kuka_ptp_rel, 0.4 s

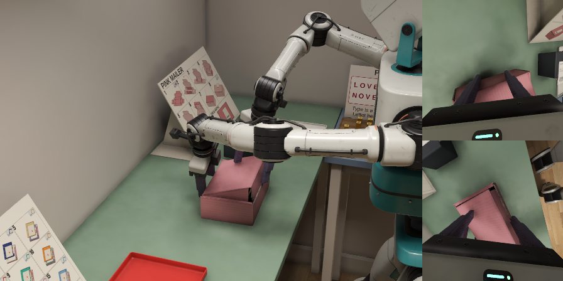R joints 107 18 -114 99 -86 68 24, 475 -54 102, 17 -1 -99, -80 59 -14, 109. L joints 89 11 -108 56 118 -55 33, 599 -15 56, 7 -42 -90, -6 -91 42, 70. Torso joints 353. Base. Camera 155 1489 969, 25 -86 -44, -96 -27 -1

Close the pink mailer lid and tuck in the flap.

R: PTP_REL {A1 -3.26, A2 -0.63, A3 1.71, A4 -7.44, A5 7.97, A6 4.36, A7 -8.86}
R: GRIP(124.5)
L: PTP_REL {A1 0.05, A2 0.09, A3 -0.02, A4 0.19, A5 -0.03, A6 0.07, A7 0.08}
L: GRIP(70.3)
